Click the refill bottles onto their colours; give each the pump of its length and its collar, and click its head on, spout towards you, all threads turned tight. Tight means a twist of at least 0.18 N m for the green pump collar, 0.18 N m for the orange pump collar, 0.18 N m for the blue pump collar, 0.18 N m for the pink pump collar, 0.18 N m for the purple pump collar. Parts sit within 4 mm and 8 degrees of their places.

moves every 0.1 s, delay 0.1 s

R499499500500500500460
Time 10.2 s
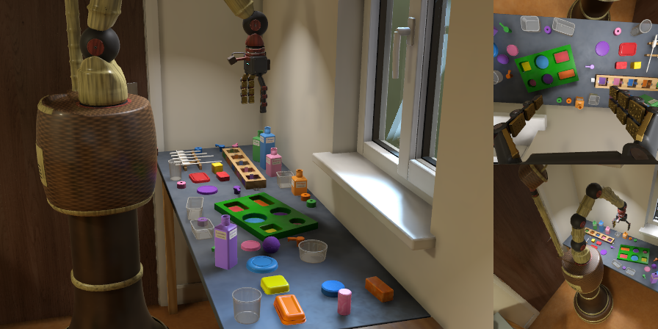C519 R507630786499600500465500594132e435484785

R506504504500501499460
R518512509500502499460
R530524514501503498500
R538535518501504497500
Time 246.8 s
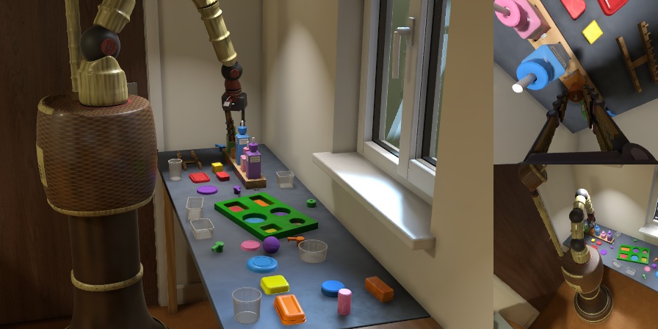C519 R489682886506598518404500528031e446522840

R499504498
R499504499
R499502499
hold
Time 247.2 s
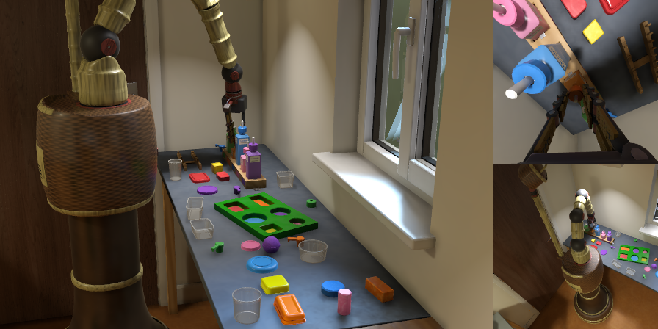C519 R489684886505598518404500528031e447524840

Re509502505
hold
hold
R499498499
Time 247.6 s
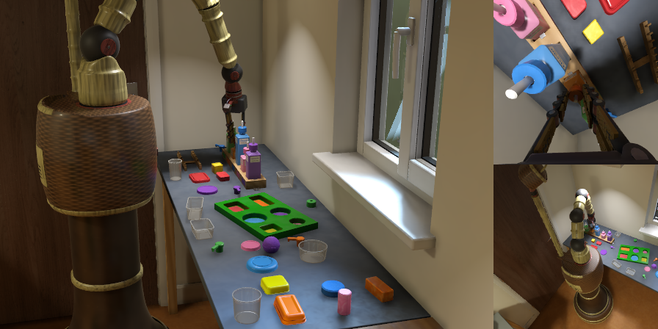C519 R489684886505598518404500528031e447523841

hold
hold
hold
R499498499500500500515
hold
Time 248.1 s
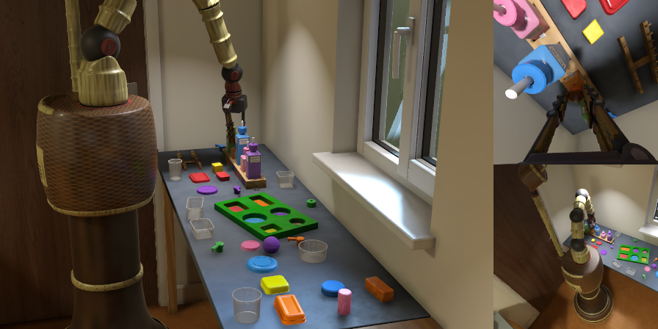C519 R489684886505598518404500528031e447523841

hold
hold
hold
hold
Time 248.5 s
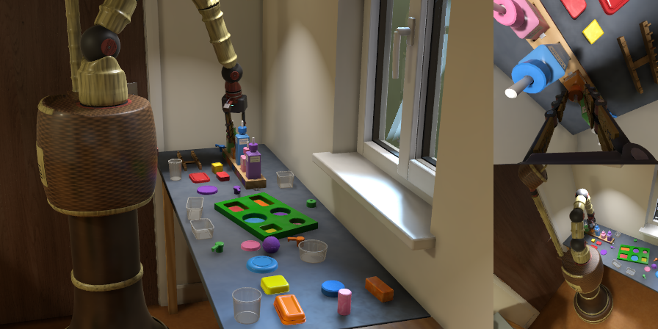C519 R489684886505598518404500528039e447523841

R500499498
R499500499498499501500
R499501500495498502500
R499501501493497502500
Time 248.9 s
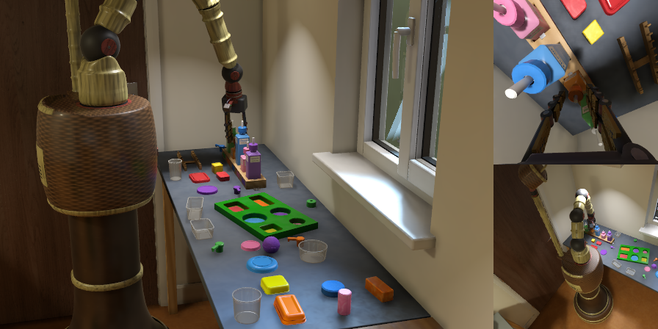C519 R489684886505598517404500527046e447523842

R499501500491497502500
R500500499491498502500
R500499499492498502480
R500498499494498501500
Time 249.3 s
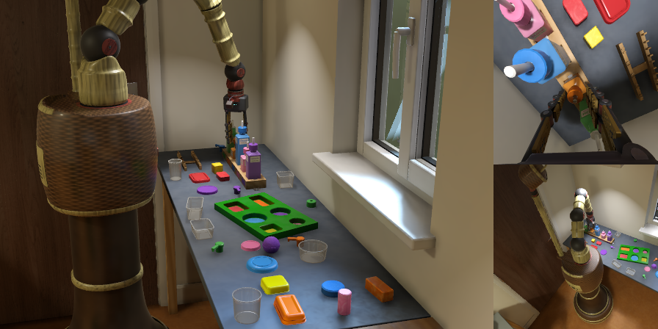C519 R489685887501600505403500523046e448525847

hold
hold
hold
hold
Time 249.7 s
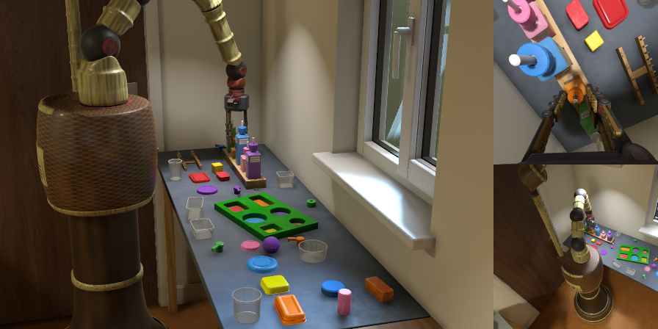C519 R489685887500600500402500522042e448526849

hold
hold
hold
R499498499500500500492
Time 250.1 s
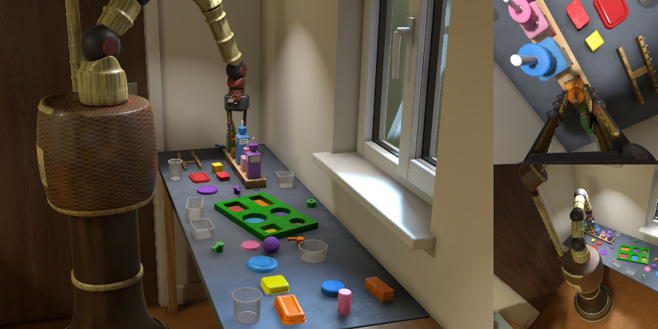C519 R489685887500600500402500522031e448526849

hold
hold
hold
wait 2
R499498499501524500504
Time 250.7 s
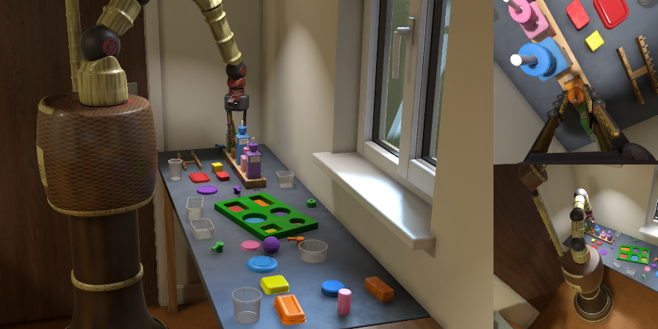C519 R489685887500600500402500522031e448526849

R499499499501548500500
R499499499501558501500
R499499499501558500500
R499499499501558500500
